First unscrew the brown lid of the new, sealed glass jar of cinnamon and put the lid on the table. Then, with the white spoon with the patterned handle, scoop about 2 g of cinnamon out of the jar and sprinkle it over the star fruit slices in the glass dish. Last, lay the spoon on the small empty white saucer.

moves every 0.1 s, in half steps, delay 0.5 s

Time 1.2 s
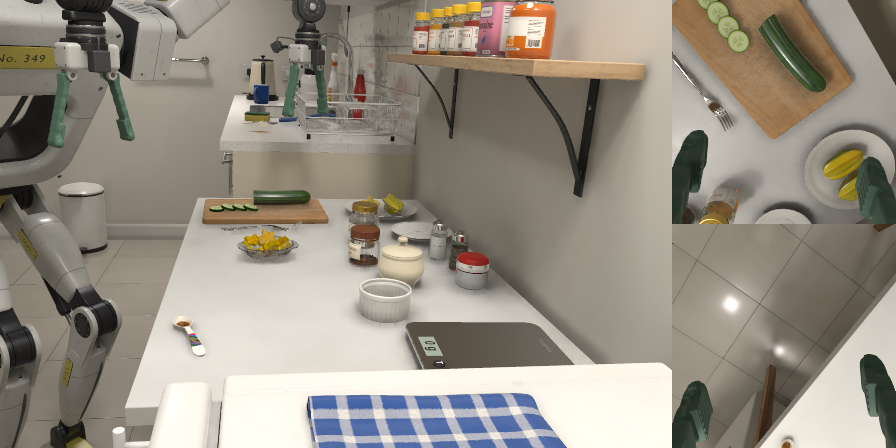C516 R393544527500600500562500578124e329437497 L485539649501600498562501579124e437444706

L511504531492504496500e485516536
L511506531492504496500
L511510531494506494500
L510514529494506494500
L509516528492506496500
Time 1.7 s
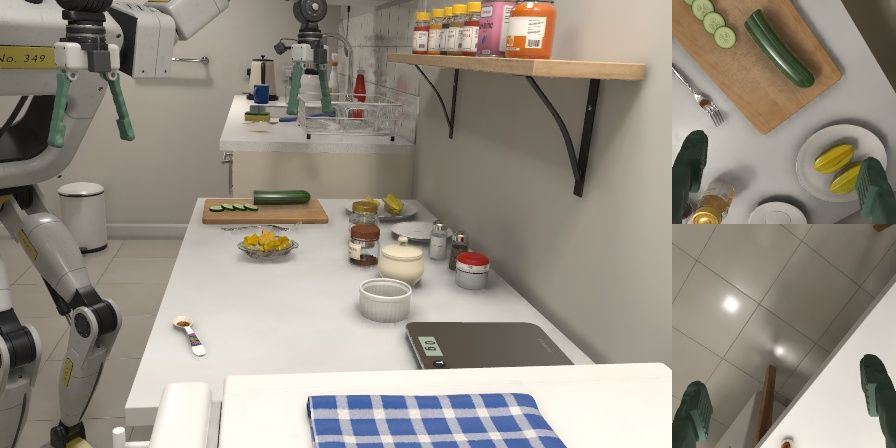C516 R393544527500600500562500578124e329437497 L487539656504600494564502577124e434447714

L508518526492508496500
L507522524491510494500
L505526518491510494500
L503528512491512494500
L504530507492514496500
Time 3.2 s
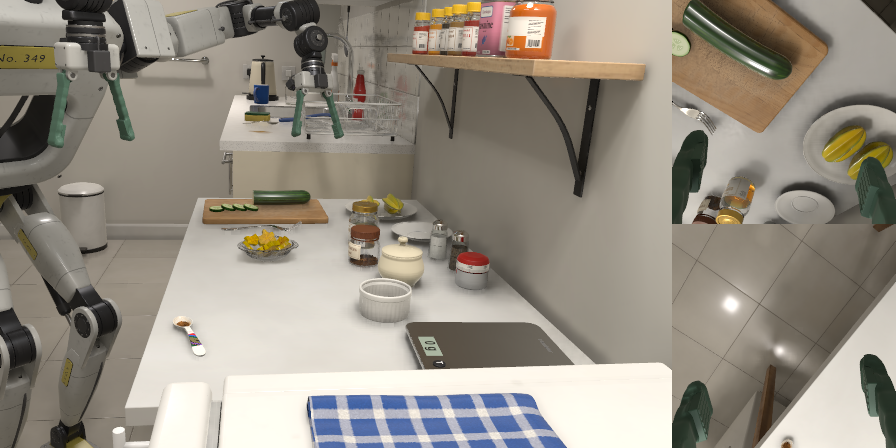C516 R393543527500600500562500578124e329437497 L492557666512594468585507553124e430483740

L499520441495526489500
L499516436495526489500
L497512437495526489500e525536476
L496510436496526486500e525528476
L497506435497526485500e527522472
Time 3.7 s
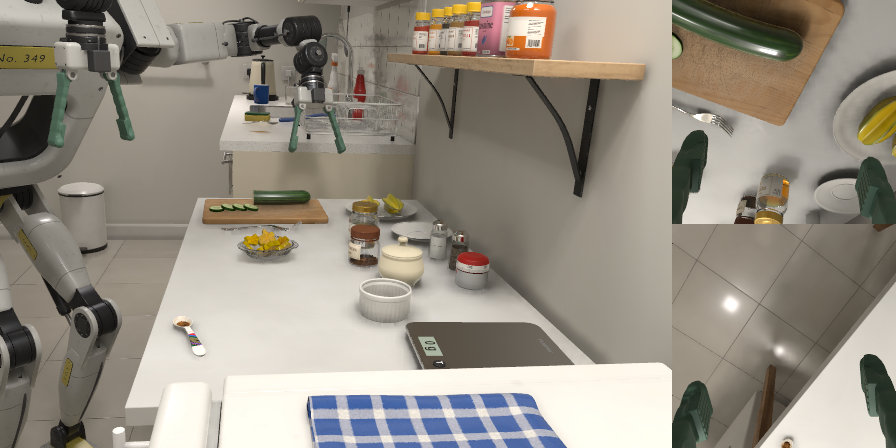C516 R393543527500600500562500578124e329437497 L492565654511591459595503532124e435497738

L496502436498526487500e528518470
L496498436498526487500
L495498438498526487500
L494496444500524486500e526510466
L496492447500522486500e522500471
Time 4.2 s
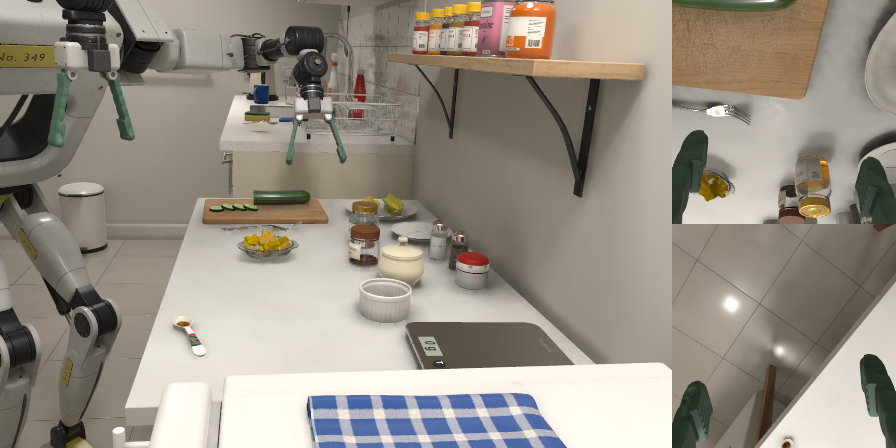C516 R393544527500600500562500578124e329437497 L492569637510588453599493508124e442506731

L496492450500520486500
L495494456499520488500
L495492460499518488500e517500475
L497492463499516488500e517494475
L497490466501514490500e513498480
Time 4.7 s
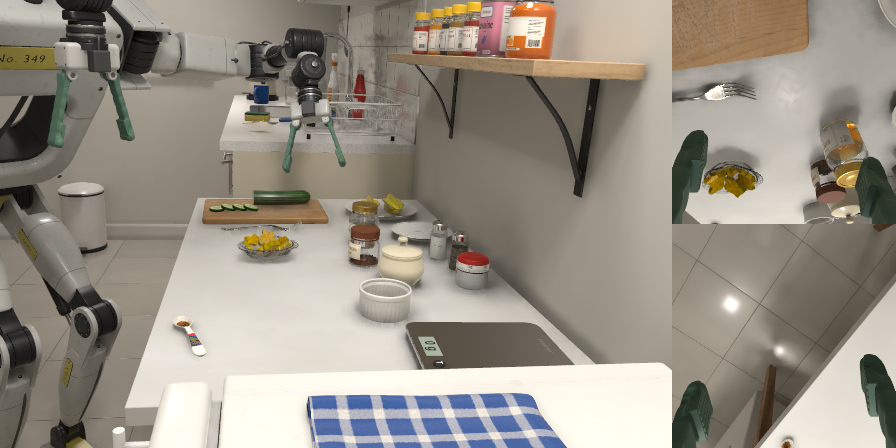C516 R393543527500600500562500578124e329437497 L491569621510586450597480485124e450510722

L496492472501512490500e513498480
L498492475502512492500e511494483
L497494481501510494500
L497496485501506494500
L499498491499504496500
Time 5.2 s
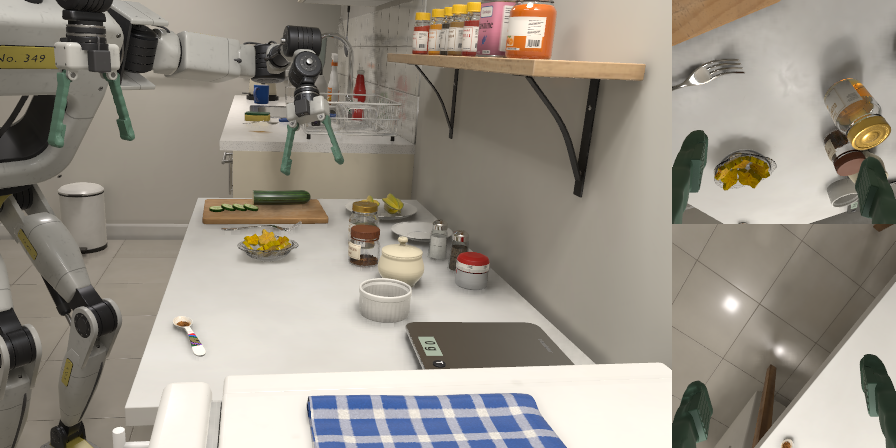C516 R393544527500600500562500578124e329437497 L490567610511585449590470469124e454510715

L500498493
L501500497500502500500
hold
hold
R506502491499514498488e505512489 L503494493504512492491
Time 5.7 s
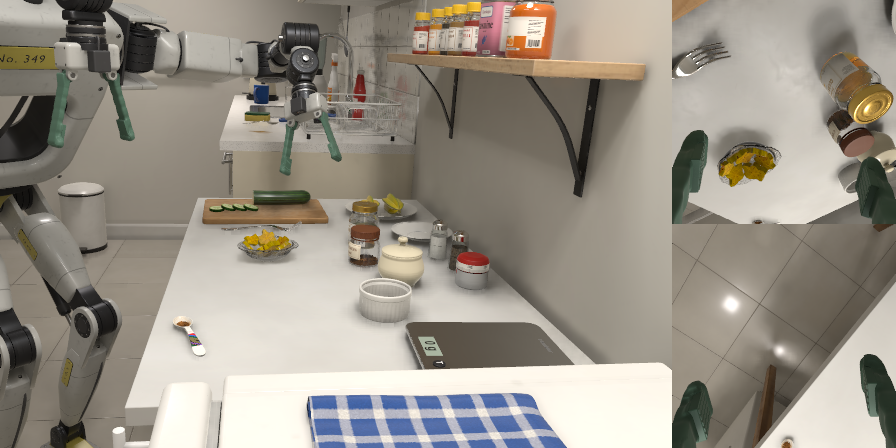C516 R393544527500600500562500578124e329437497 L489565604512585449585464461124e456509711

R516502480498534497477e512530475 L506486484508530483483
R529506464497560495500e520548465 L512478468513552470500
R538510453496580493470e522546471 L517472457518572462484
R544510447496592491500e519534482 L518466452522582457500
R546508446497594488485e515524490 L517464453521586455490
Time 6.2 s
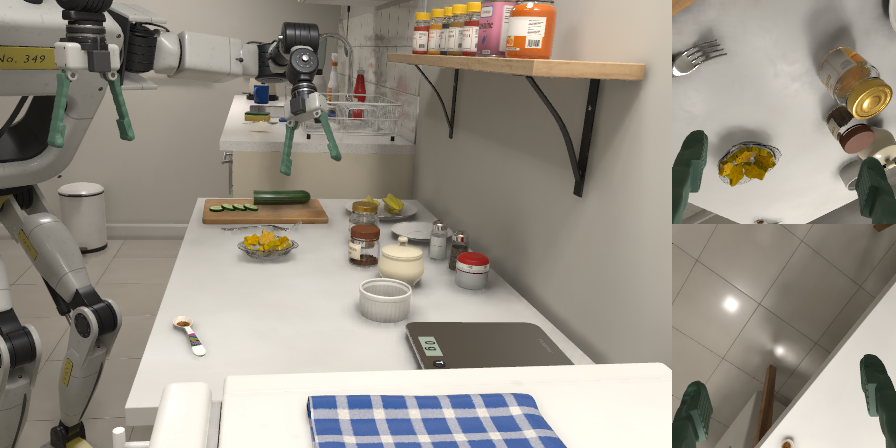C516 R393544527500600500563500578124e329438496 L489565604512585449584464459124e457509710

R544508447497594488500 L517464453522586457500e521456426
R544508447498594487485 L518466455521586460495e516440430
R544508447500592486500 L520466453521586462500e510424431
R542508448501590483500 L518468455520584465500e504414437
R541508449501586483488 L516466456518582466500e494404440
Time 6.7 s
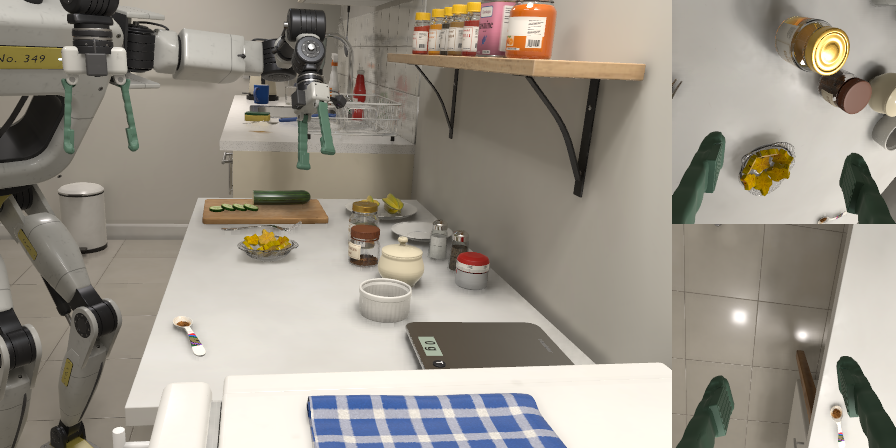C516 R402545516505600495597496523086e334448490 L493558594510588455533454418096e464504693

R540508452502586482500e514516500 L516468458517582467500e486404439
R542508451502586482491e514508507 L518468459516582470500e485422433
R543506450504586481500e515514504 L518468459517582472500e485440423
R542510448506588479500 L518472462517580475500e482454423
R546508446506592477500 L514476467513564480500e479454439
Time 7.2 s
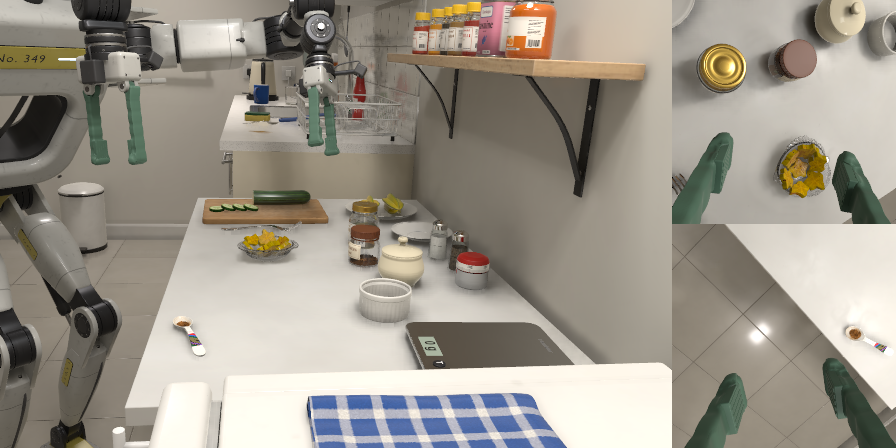C516 R414547502510599489580485442064e339455488 L498549582509593464450473418086e466484675

R547508445507596474500 L509482477508544487500e481462460
R547508445508596473500 L503492491504522492500
R545508444510596472500e517524503
R546508446512592471500e517518508
R543506450510586472500
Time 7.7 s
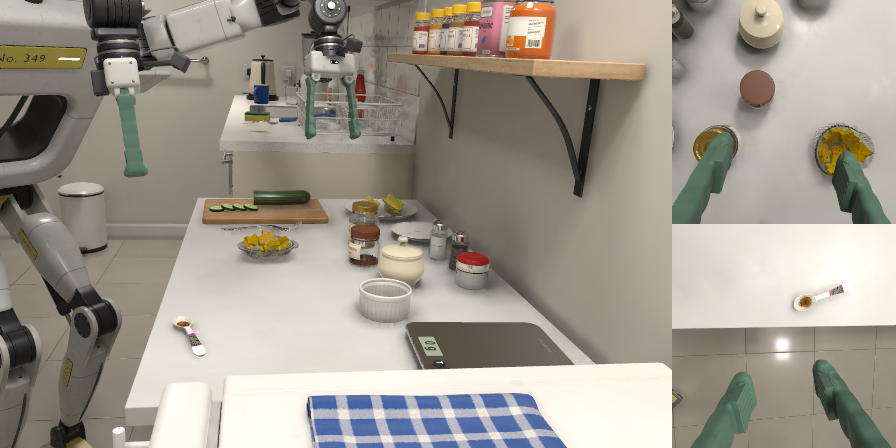C516 R425550489515597483511481402050e344461489 L502541571508595471404500474086e461467656

R533506459508566476500e515520504
R521504474506544484500e510506508
R510500486502520492500
L500498500
R500500500
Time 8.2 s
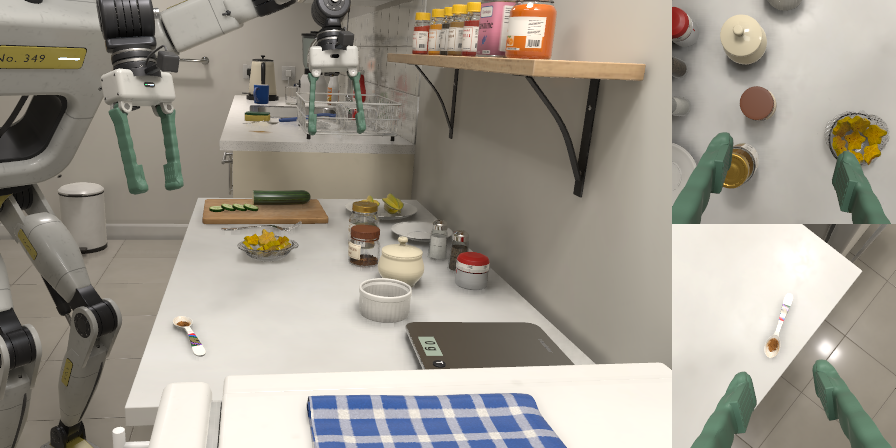C516 R437552474521595477429499429050e350468491 L503539569509596473401506488086e460465653

R500500500500500500500
hold
R500500500
L500502500
R500510500e501514494 L500510500e504514499
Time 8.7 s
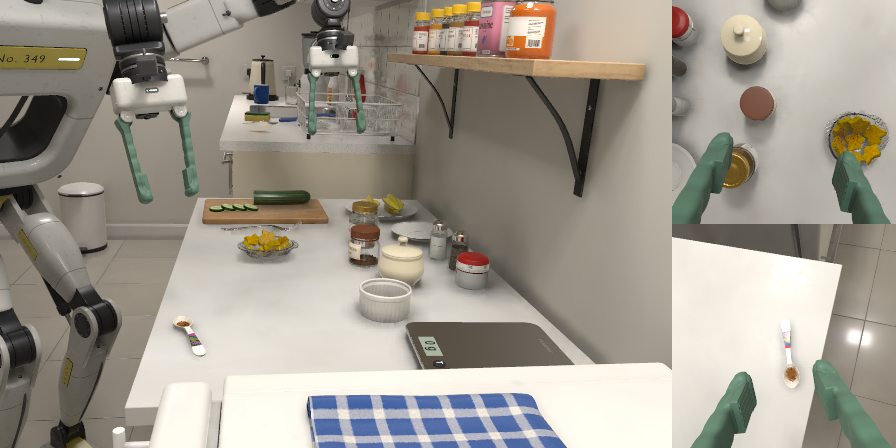C516 R441552469524594474413508451050e351469492 L503539569509596473401506488086e460465653

R500524500e502534489 L500522500e509534499
R500540500e503552483 L502538499e513552498
R500548500e503560483 L502550499e514560500
R502556499e504566481 L502556499e516566502
R500558500e505568482 L501558502501500502500e517570501
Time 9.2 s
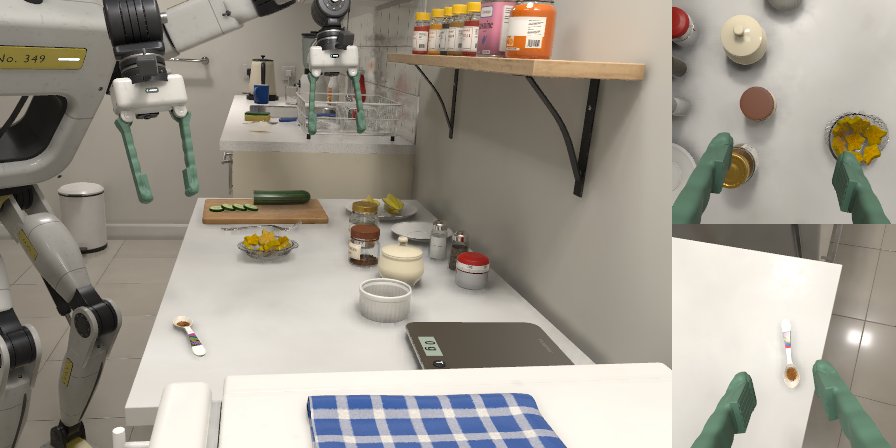C516 R441553469524593474413509452050e351470491 L503540569509596473401506488086e460466653

R500546500e504556485 L500546500e514560500
R500534500e503542491 L500534500e510544501
R500534500500500500500e503542491 L500534500e508542502
R500542500e506552487 L500542500e511552502
R502544499e504556485 L500544500e512552504
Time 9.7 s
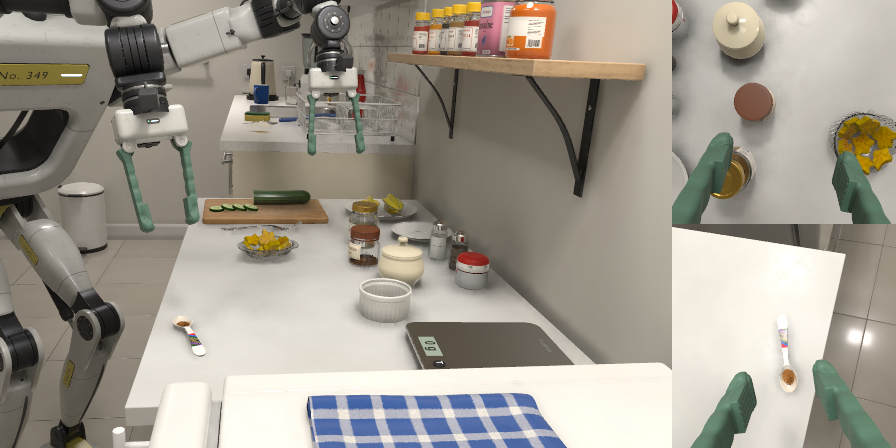C516 R441566469524594474413508452050e352486486 L503553569508596473401505488086e465482654

R502538499e503548486 L502538499e509542503
R500536500e503546486 L500534500e508538504
R498540501e504552485 L498538501e509542503
R500534500e503542486 L500536500e508538504
R500530500e501532487 L502532499500500500500e508534504
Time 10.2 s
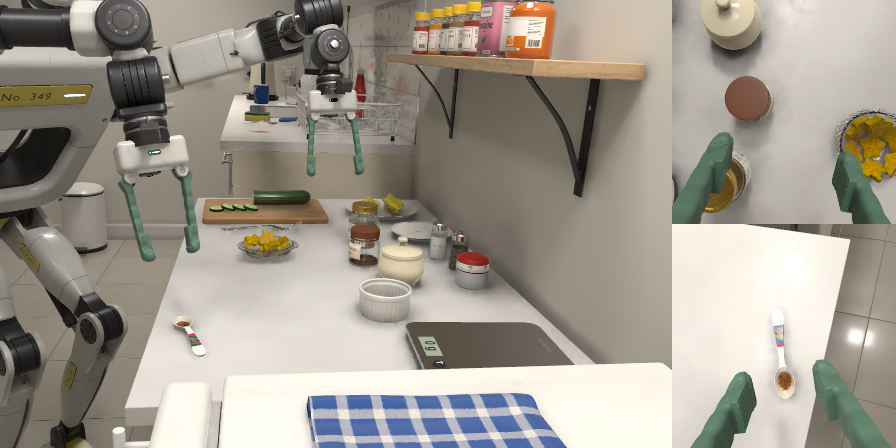C516 R441577469523594474413508452050e353500483 L503564569508596473401505488086e467495654

R498522501e501528490 L498522501e506532506
L498508501499500498500
hold
hold
R498504501500500500500
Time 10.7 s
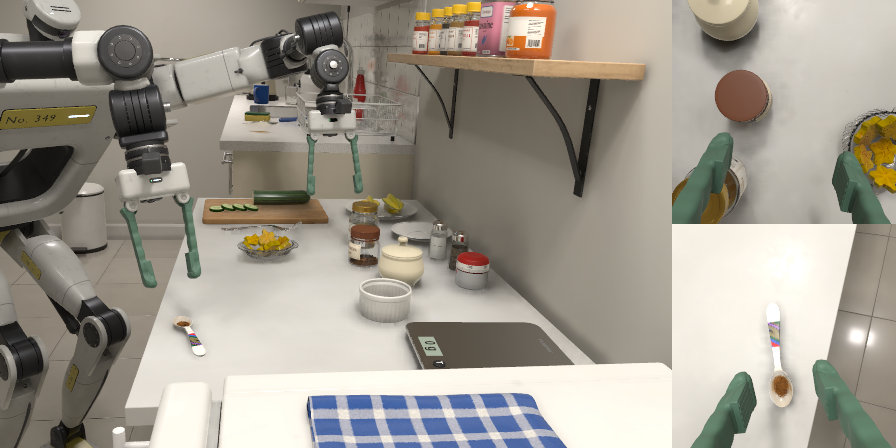C516 R441587469524594474413508452050e353511479 L503573569508596473401505488086e470505655

L500504500
R502502499500500500484
R503506498
R507514496499502503478
R517532489503504508500e531502532
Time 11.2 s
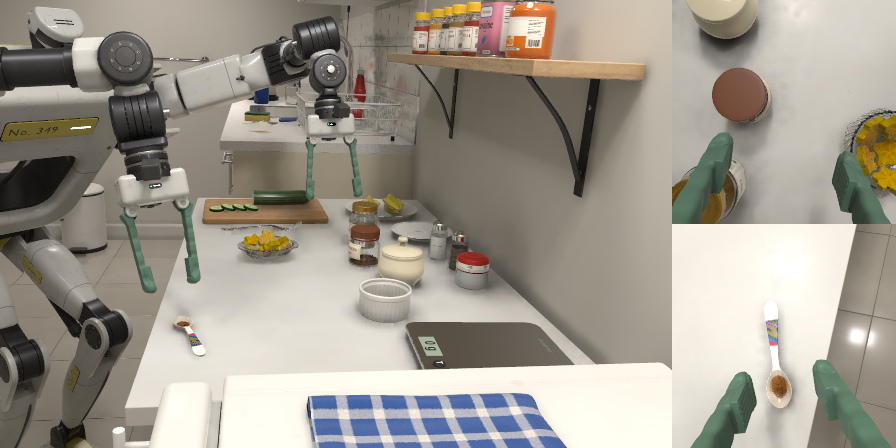C516 R441587469524593474413508452050e353513478 L503574569509596473401506488086e470508656

R525548483503506512500e551500555
R530554480502506511500e555508562
R527554482502504511500e556524566
R520544487500502507500e544526552
R511534495499502503500e522522526
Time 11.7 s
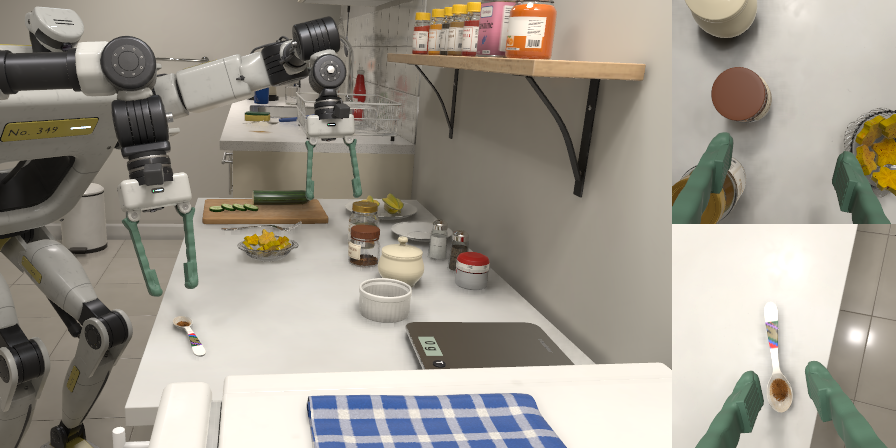C516 R443591468521594474412506453028e357513481 L503574569509596473401506488086e470508656

R503526498e505512504
R501516497
R500508500
R500506500
hold
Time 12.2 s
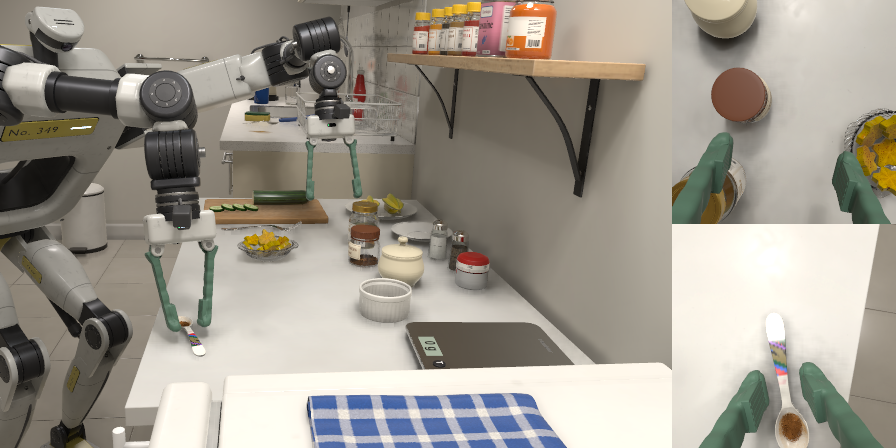C516 R448603464512596475410500456028e369518496 L503574569509596473401506488086e470508656

R500506500500500500481
hold
hold
hold
hold
R501504502500500500497
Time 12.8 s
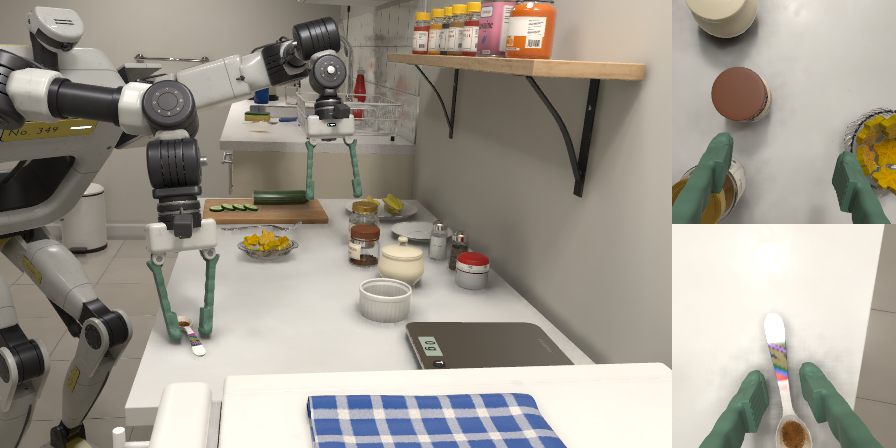C516 R449605464512596475410500457028e369519495 L503574569509596473401506488086e470508656

hold
hold
hold
hold
hold
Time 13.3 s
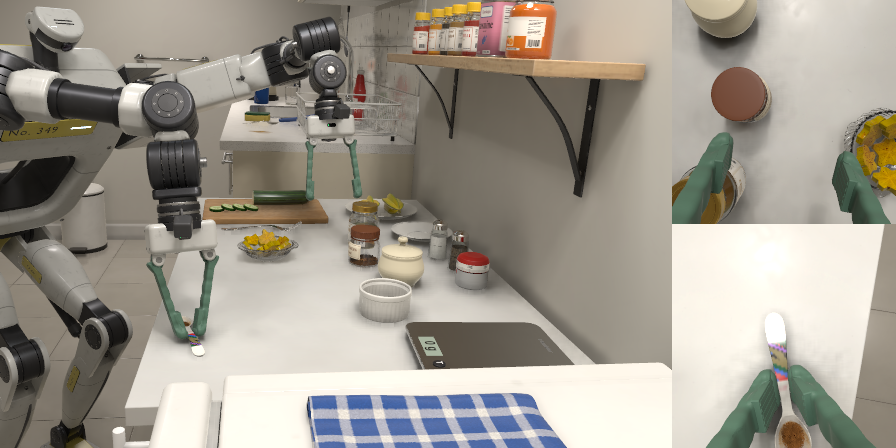C516 R448605464512596475410500457009e369519495 L503574569509596473401506488086e470508656

R500494500 L507506496501500502497
R501484502500498500500 L516512487501500502493e497494481
R500470507501492502500 L526522478501500504500e493488468
R498464518503482505500 L536526471501500504497e489482454
R497470538504462509500 L544530466e487488437
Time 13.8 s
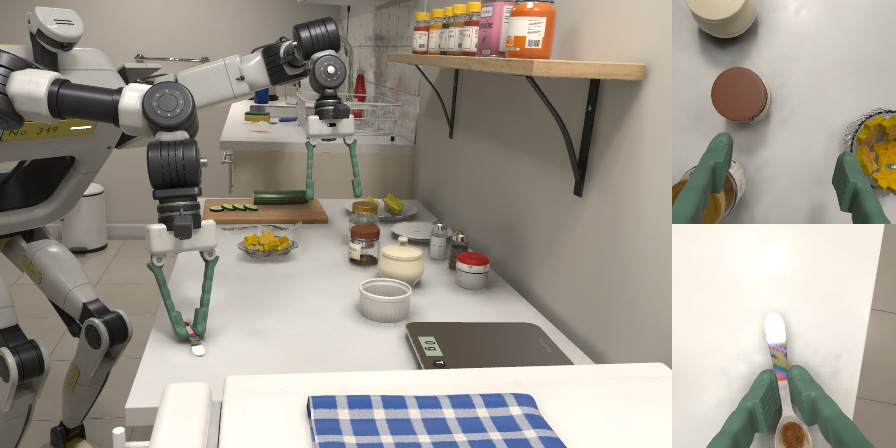C516 R448605464512596475410500457008e369519495 L503574569509596473401506488086e470508656

R497484557506440513500 L548532464502500503500e486498425
R496496570507426514500 L544536466
R496500574509420513500 L539536469499500503500
R494502578509418511500 L529536478
R494500578510418508500 L518534488500498500500
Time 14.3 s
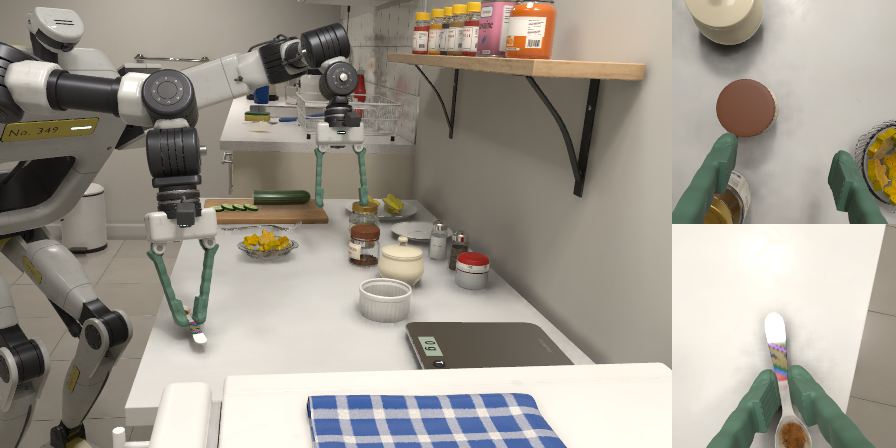C516 R448599467512597477415499448008e368514496 L509579564506596474401503488079e468505645

R494498578509418506500 L508526494
R494500578509418503500 L502516496500500500460
R496500577510418501500 L500508500500500500460
R496500577511418498500 L500504500500500500460
R494500578511418495500 L500500500500500500460
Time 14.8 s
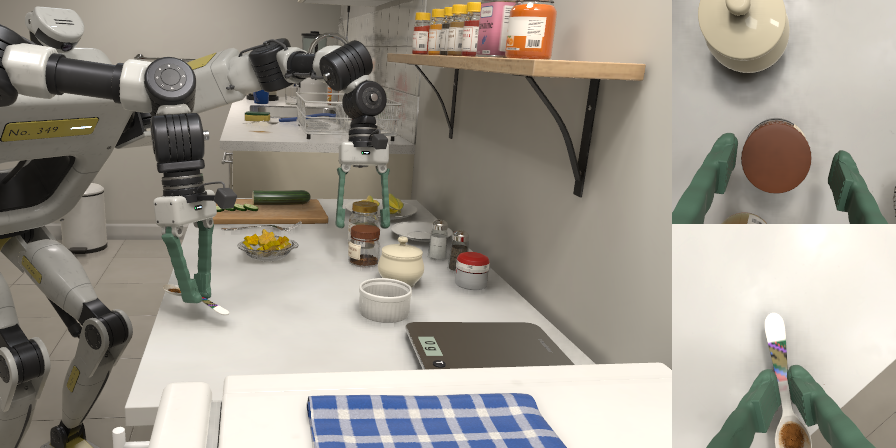C516 R447598486512599492469496405008e365508495 L519588557503597474401499488079e466510629

R494500578511418491500 L500500500500500500460
R496500577511418488500 L500500500500500500490
R496502574511420488500 L500500500500500500490
R496510563509434489500 L500500500500500500490
R498520547508450490500
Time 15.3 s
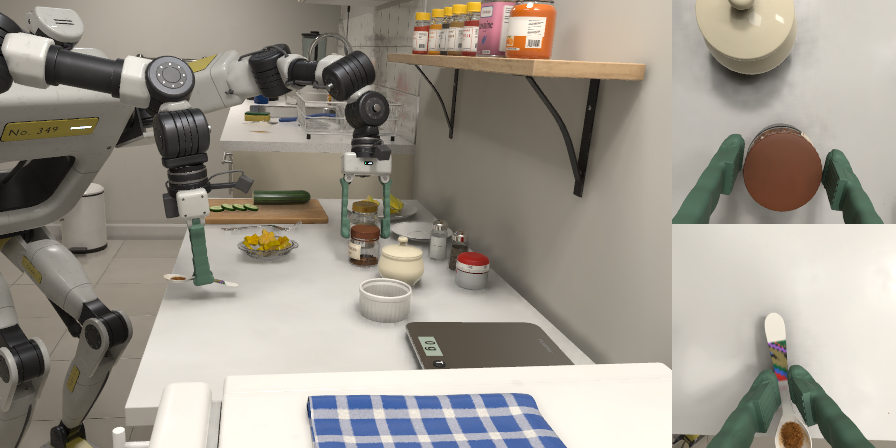C516 R446598507511599508543503410008e364503496 L520591556502597475401499488060e466512628

R498528526506472494500e504522492
R499530510502490496500e503528491
R499524503502498499500
R500514500
hold
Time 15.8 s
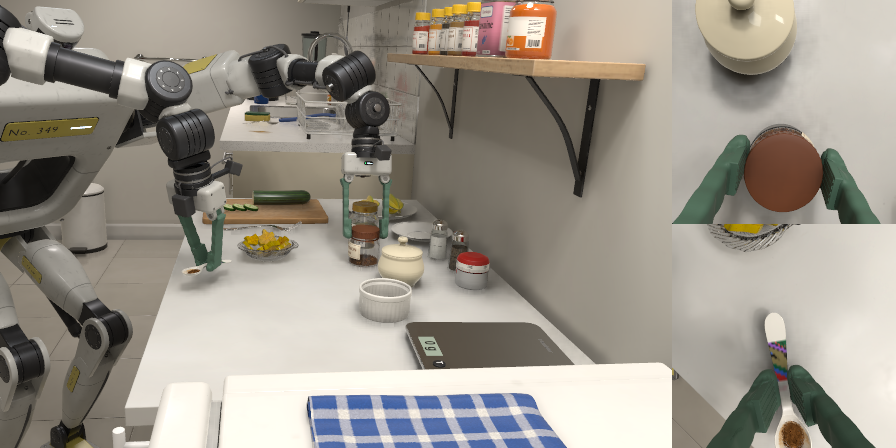C516 R445599525510597523591501458008e364502497 L520591556502597475401499488059e466512628

hold
hold
hold
R500500500500500500522
hold
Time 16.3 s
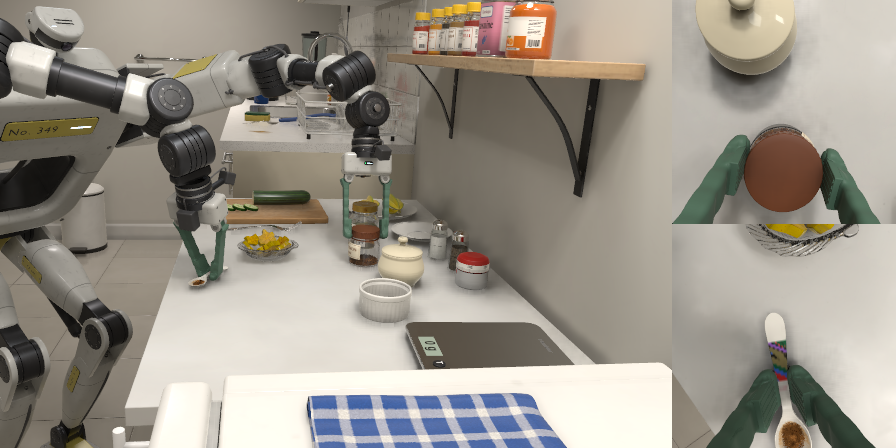C516 R444605528509596526594500466008e365507495 L520591556502597475401499488059e466512628

hold
hold
hold
hold
L500498500
L500494500
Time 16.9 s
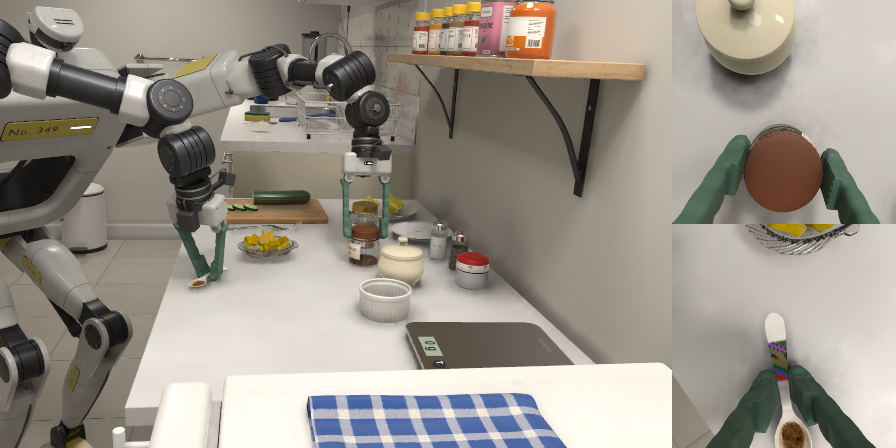C516 R444605528509596526594500466017e365506495 L520591556502597475401499488059e466512628

R502500499 L498482501499500498500
R502490499 L495462503497500495500
R503476501499502498516 L486444504494504492500
R503458501501504494500 L468442499493512490500
R503452498507508488536 L451452487494524492500
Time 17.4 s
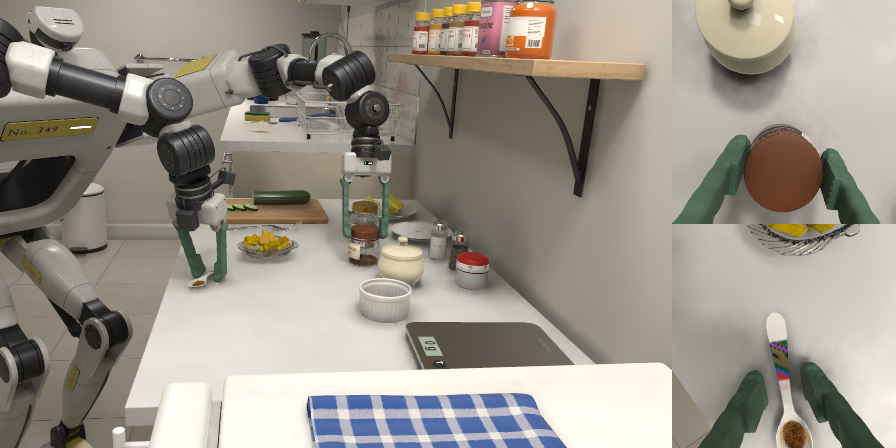C516 R444605528509596526594500466030e365506495 L520591556502597475401499488059e466511628

R512460492514518478500 L435474471499536496500
R517472489522526471540 L427490459502546499500
R518480488526530466534 L424498454502550499500
R521480488529532464530 L422496455500552500500
R519480490532530462500 L421496456500550500500
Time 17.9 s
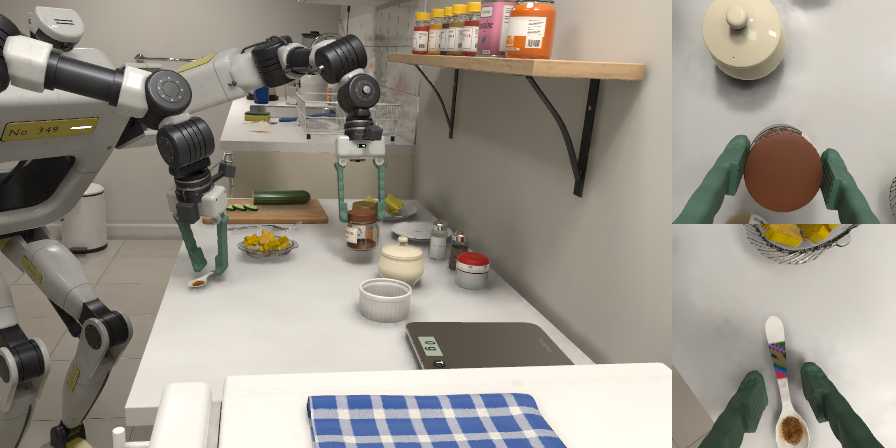C516 R445599528513596526593498464033e361503492 L515580556507595471400506493059e467504639

R518482488535530462500 L421496456499550498500
R520482487537528461500 L420498455497550499500
R521482488538526463500e434586450 L422498455496550501500
R522482493536522467500e449582467 L426498458496548501500
R526486500529518471494 L432496463494544502500
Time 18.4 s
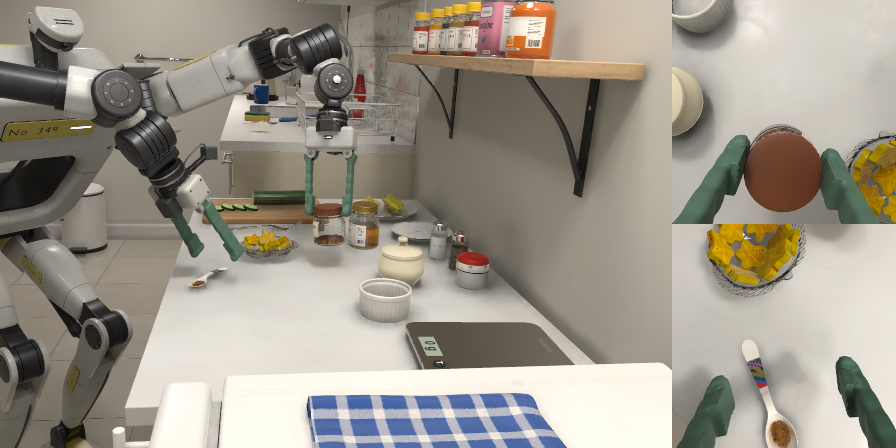C516 R450591525546581538578483440096e342515469 L496577546497595470407508536059e464501633

R535494510520512480500 L448496472496534501500
R544500519511506488492 L467498483496520501500
R550500529 L488500493498508501500
R551502531 L497500499
R550504532
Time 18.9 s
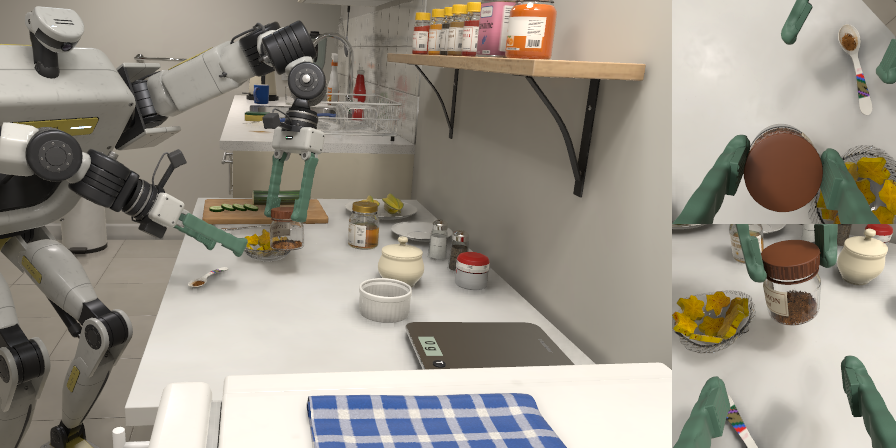C516 R455587522576548544556485419096e328536457 L475577534484595472432510573059e460499625

R542506527 L500500500499500498500
R532504520
R519500511500500500460 L500498500
R509500506500500500460
R501500502500500500460
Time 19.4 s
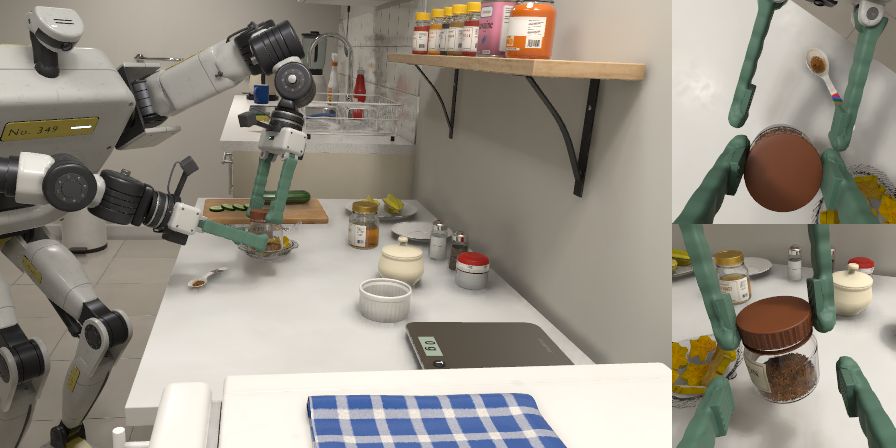C516 R467586528581539544552487416088e338541463 L469577531480594472442511581059e458499623

hold
R499500498500500500460
R500500500500500500460
R499500503500500500490
R499498503500500500490
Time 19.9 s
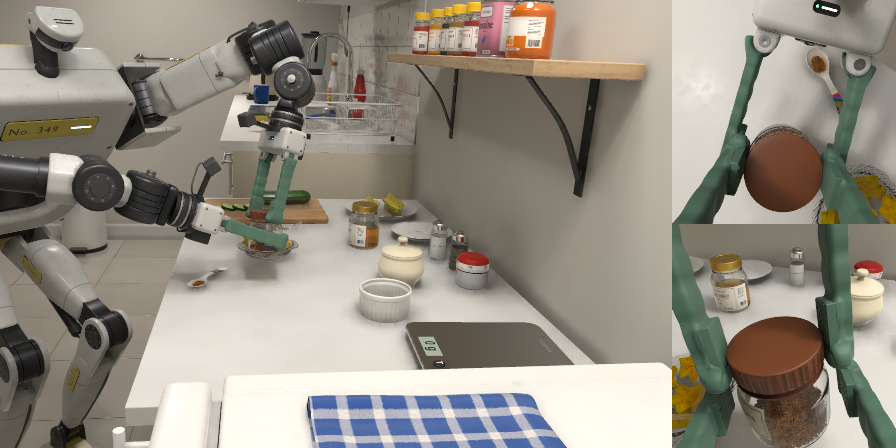C516 R473587532581539544552487416084e343542466 L469577531481594472442512581059e459499623

R498498501500500500490
hold
L502500499500500500512
hold
hold
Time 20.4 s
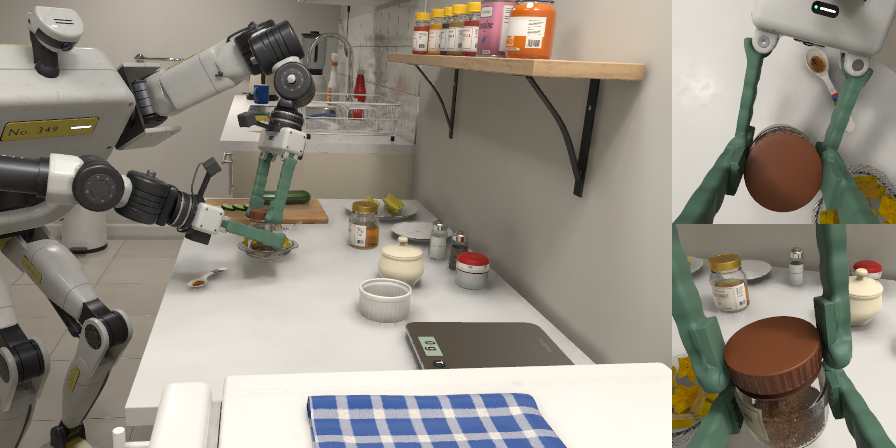C516 R474587532581539544552487416061e343542466 L469577531481594472442512581059e459499623

hold
hold
L500500500502500496500
L500500500506498491500
L500500500509498484500
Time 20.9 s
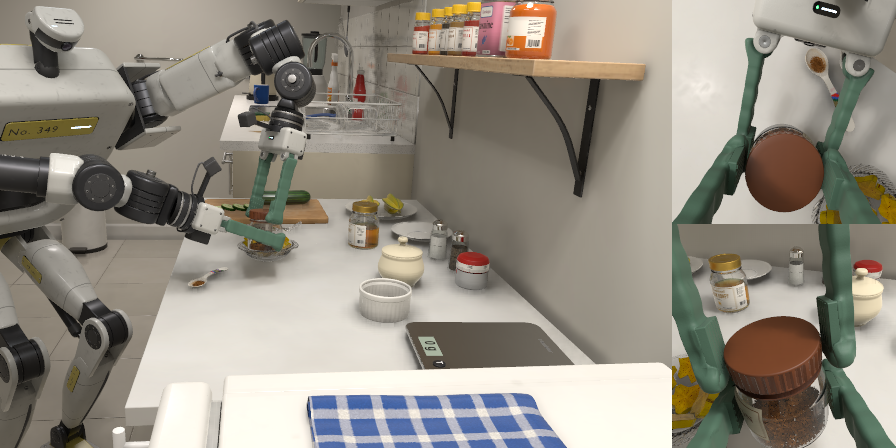C516 R473587532581539544552487416061e343542466 L469577531480594472442512581071e458499623

L502500503513498480500
L502500503516496480500
R500500500 L503498501514496481500
L501498502512498485500
L501500502508500490460
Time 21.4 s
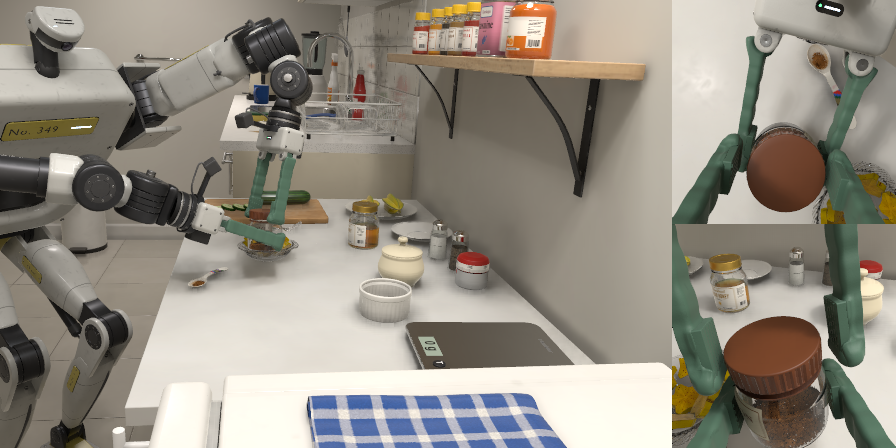C516 R473587532581539544552487416061e343542466 L469577531486596476442512581071e456497620

L501500502502500496460
L501500502499500498460
L501500502500500500460
L502498499500500500490
L501500497500500500490
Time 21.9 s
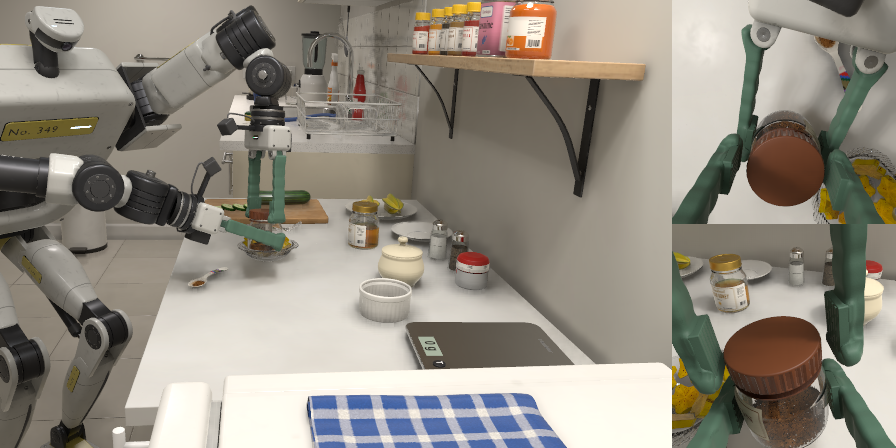C516 R473587532581539544552487416061e343542466 L470577531501599486442512581071e449492613

L502500499500500500490
hold
hold
hold
hold
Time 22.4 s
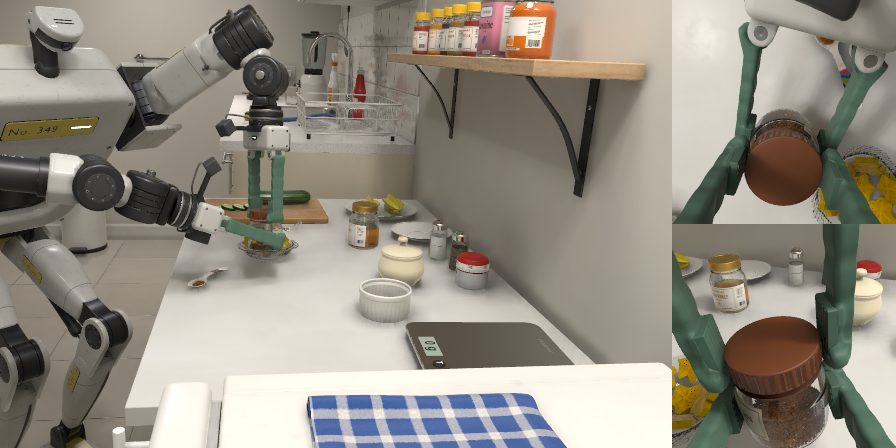C516 R474587532581539544552487415061e343542466 L470577531501599486442512581059e449492613

hold
L500498500500492500500
L500498500498482501500
L502500499498466504500
L502500499499450506500
L502498499498434508500
L501498497498422511500
L503498498497408514500
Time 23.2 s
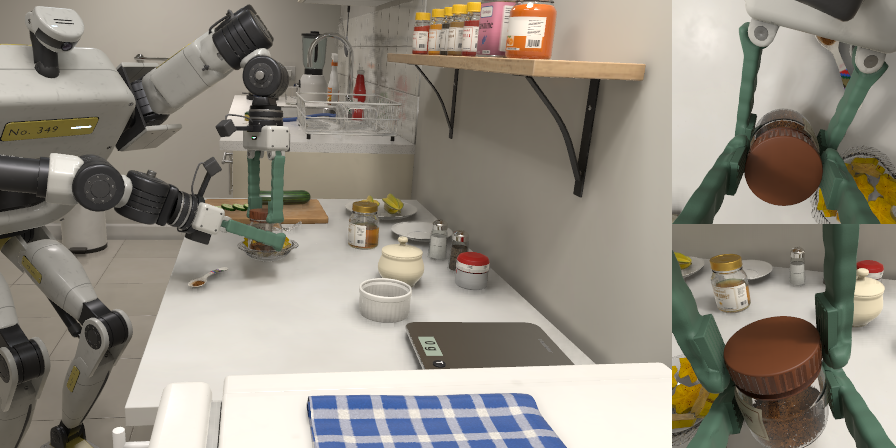C516 R473587532580539546554487417061e343542466 L470577531501599486440512579059e450492613

L502500499497400514500
L499500498497398514500
L499498498499400513500e504514495
L499498498499400513500
L499498498499402513500
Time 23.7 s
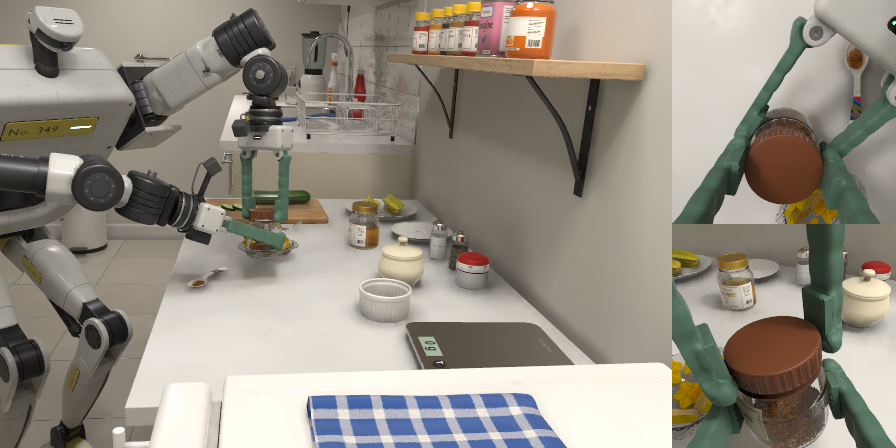C516 R473587532580539545554487417061e343542466 L470576531501599486407506536058e451496612

R501500502 L499498498497404514500
L499498498499404513500
L499498498499404513500
L499498498499404513500
L499498498499404513500
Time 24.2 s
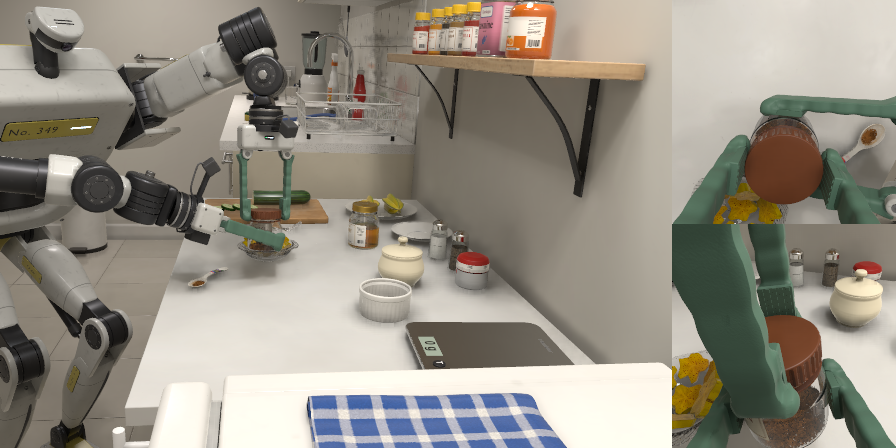C516 R473587532581539544552487415061e342542465 L470576531501599486415494447058e453500612

L499498498499404513500
L499498498499404513500
L499498498499404513500
L499498498499404513500
L499498498499404513500
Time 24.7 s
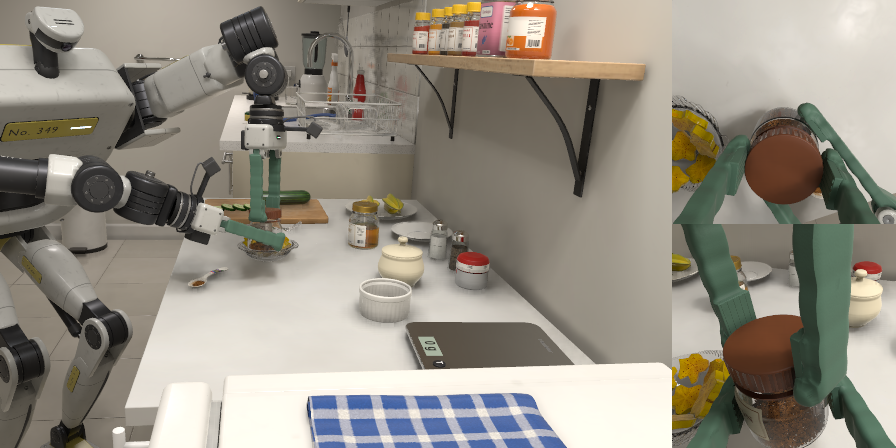C516 R473587532581539544552487415061e342543465 L470576531501599486488486402058e453501612

L499498498499404513500
L499498498499404513500
L499498498497404514500
L499498498497404514500
L499498498497404514500
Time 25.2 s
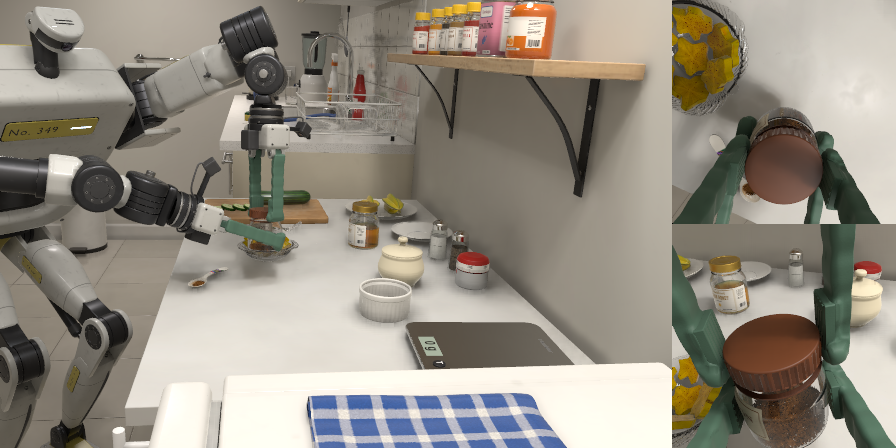C516 R473587532581539544552487415061e342542465 L470576531502599486570489429058e453500612

L499498498499406513500
L499496498499406513500
L499496498497406514500
L499496498497410514500e497490502
L499492498499432510500e491480504
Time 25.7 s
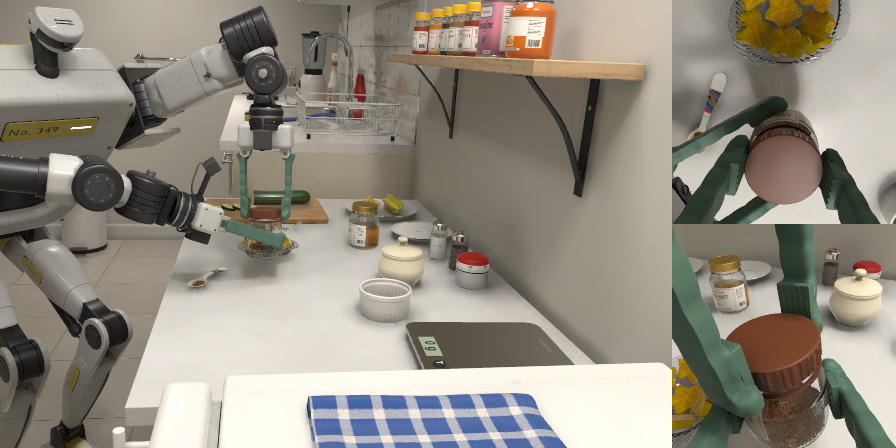C516 R473587532581539544552487415061e343542465 L470576532502599486600500510058e453501612

Re503492501 L499490498499456506500e488474503
L497490499499478503500e492480506
L500492500e493484504
L500496500
L500498500500500500500
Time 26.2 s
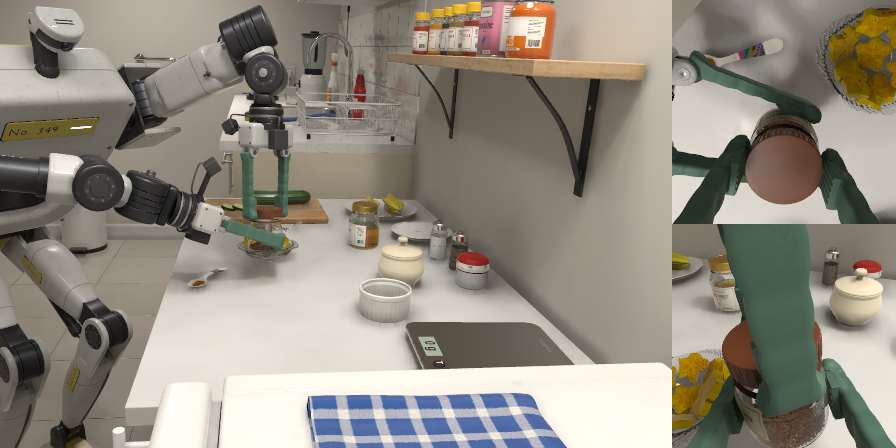C516 R474587532581539544552487415061e343542466 L470575532501599487562510578058e452498612

hold
hold
hold
L499492503
L496482505e493482507
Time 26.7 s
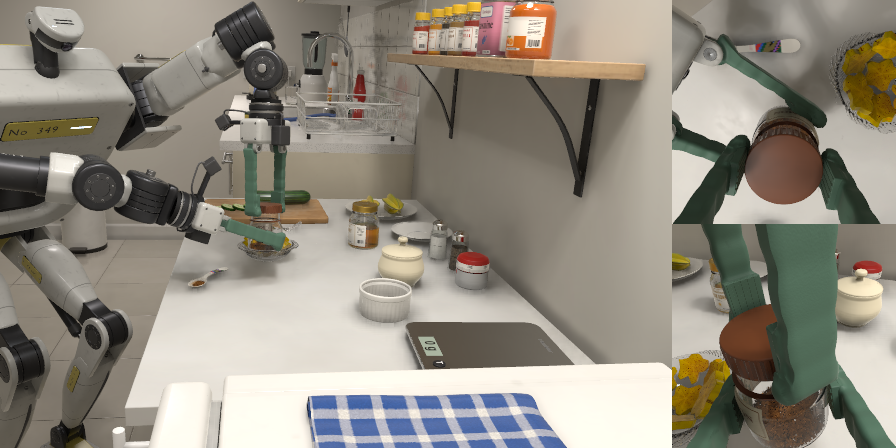C516 R473587532581539544552487415061e343541466 L470574532502599486554511584058e451495612

L488472518e494468523
L477468534e503466541
L461476557e521476565
L448490570501504502500e530486578
L447502569502518499500e526492569
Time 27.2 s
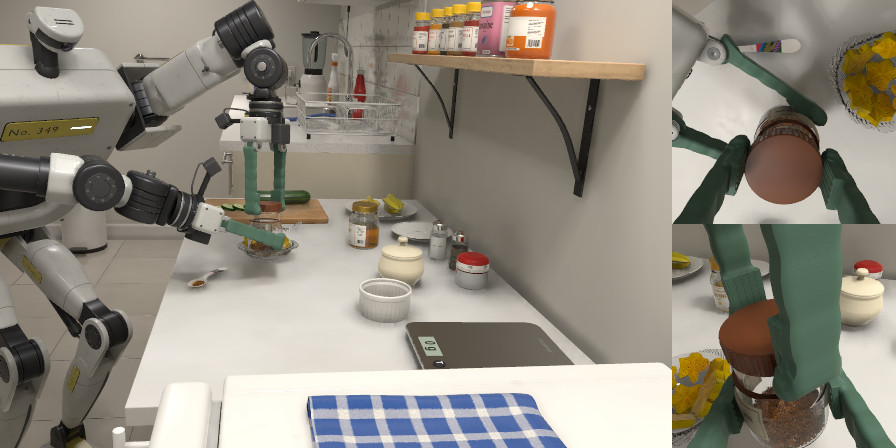C516 R474587532581539544552487416061e343541466 L470572532501599486554511584058e450493613

R499500498497500499500 L455510559503534498500e518494553
R496498493492502498500 L467518544505554497500e509496532
R492496488485502496500 L476524533507570496500e505498518
R489496483477502494500 L481528525506578494500e502498511
R488494479470504491500 L481528522506580494500e501496509
